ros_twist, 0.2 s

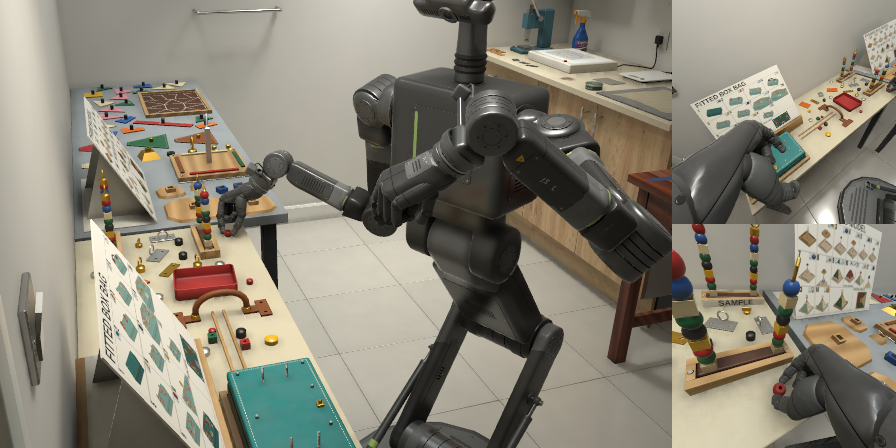R 185 -590 17, 37 13 -92, 34 -94 0, 7, tips 15 31 125, 15 63 126, 7 44 74, -10 40 66, -21 39 59. L 429 202 375, -27 -28 -92, -76 65 2, 29, tips 15 -16 124, 15 -78 125, 6 -44 74, -10 -41 66, -22 -39 59. Base. Camera 1232 872 826, -64 -65 -41, -71 70 1

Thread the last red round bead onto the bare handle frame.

right_twist: {linear: {x: -0.001, y: 0.000, z: 0.010}, angular: {x: 0.00, y: 0.00, z: 0.00}}
right_gripper: {position: 0.000}
right_thumb: {thumb_x: 0.005, thumb_y: 0.039, thumb_z: -0.018}
right_index: {index_x: 0.006, index_y: -0.036, index_z: -0.018}
right_middle: {middle_x: 0.000, middle_y: 0.000, middle_z: -0.013}
right_ring: {ring_x: 0.000, ring_y: 0.000, ring_z: -0.013}
right_little: {little_x: -0.001, little_y: 0.002, little_z: -0.006}
left_twist: {linear: {x: 0.000, y: 0.002, z: 0.000}, angular: {x: 0.00, y: 0.00, z: 0.00}}
left_gripper: {position: 0.030}
left_thumb: {thumb_x: 0.000, thumb_y: 0.000, thumb_z: 0.000}
left_index: {index_x: 0.000, index_y: 0.000, index_z: 0.000}
left_middle: {middle_x: 0.000, middle_y: 0.000, middle_z: 0.000}
left_ring: {ring_x: 0.000, ring_y: 0.000, ring_z: 0.000}
left_little: {little_x: 0.000, little_y: 0.000, little_z: 0.000}
cmd_vel: {linear: {x: 0.000, y: 0.000}, angular: {z: 0.00}}
